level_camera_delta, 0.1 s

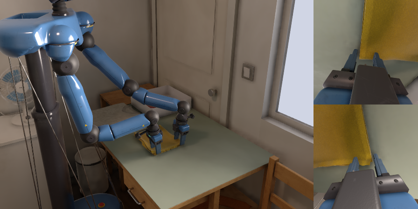R -23 915 1450, 7 97 22, 51 15 -84, 46. L 113 917 1541, -8 99 13, -51 -15 85, 49. Base. Camera 949, -1 41 91, 100 2 0

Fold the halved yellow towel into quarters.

R500512499500500500500 L502512500500500500500 B500500500
